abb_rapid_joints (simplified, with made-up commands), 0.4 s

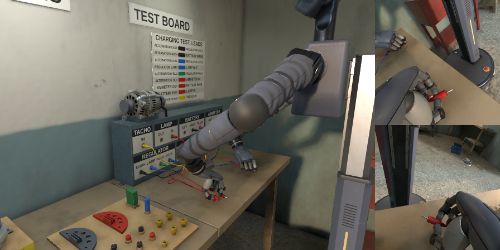R joints 49 8 -90 76 93 -79 -70, 290 39 27, -21 -25 -95, -77 64 0, 1, tips 17 35 105, 19 57 107, 6 45 62, -10 43 56, -22 42 51. L joints 17 71 -54 90 107 -69 -104, 296 379 28, -13 5 -99, 28 96 1, 0, tips 18 -37 105, 19 -57 107, 7 -45 62, -10 -43 56, -22 -42 51. Torso joints 812. Base. Camera -129 1115 496, 59 -78 -21, -80 -60 0
T_ROB_R: MoveAbsJ [49.1,7.6,-90.3,75.7,92.9,-79.4,-70.1], v10, fine, tool0;
T_ROB_R: g_MoveTo 0.7;
T_ROB_R: Set_thumb [17.3,35.3,105.5];
T_ROB_R: Set_index [18.7,56.5,107.3];
T_ROB_R: Set_middle [6.3,45.5,62.2];
T_ROB_R: Set_ring [-10.4,42.8,55.6];
T_ROB_R: Set_little [-21.9,42.3,50.5];
T_ROB_L: MoveAbsJ [17.3,70.5,-53.6,90.3,107.5,-68.7,-103.7], v10, fine, tool0;
T_ROB_L: g_MoveTo 0.0;
T_ROB_L: Set_thumb [17.6,-36.7,105.1];
T_ROB_L: Set_index [18.7,-56.9,107.3];
T_ROB_L: Set_middle [6.8,-45.2,62.5];
T_ROB_L: Set_ring [-10.0,-43.2,55.6];
T_ROB_L: Set_little [-22.2,-42.1,50.7];
Set_torso [811.9];
Set_base [0.0,0.0,0.0];

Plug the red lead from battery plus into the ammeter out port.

T_ROB_R: MoveAbsJ [49.8,14.2,-88.6,83.4,91.7,-72.8,-56.6], v80, fine, tool0;
T_ROB_R: g_MoveTo 0.4;
T_ROB_R: Set_thumb [19.3,47.6,98.6];
T_ROB_R: Set_index [21.2,45.2,100.3];
T_ROB_R: Set_middle [6.3,44.7,62.8];
T_ROB_R: Set_ring [-10.6,42.5,55.8];
T_ROB_R: Set_little [-21.2,41.6,50.7];
T_ROB_L: MoveAbsJ [16.7,73.9,-52.4,96.1,108.1,-61.9,-89.4], v80, fine, tool0;
T_ROB_L: g_MoveTo 0.3;
T_ROB_L: Set_thumb [21.4,-59.7,90.1];
T_ROB_L: Set_index [24.6,-32.0,86.4];
T_ROB_L: Set_middle [6.8,-45.2,62.4];
T_ROB_L: Set_ring [-10.3,-42.5,55.7];
T_ROB_L: Set_little [-21.6,-41.7,50.7];
Set_base [0.1,0.0,0.0];
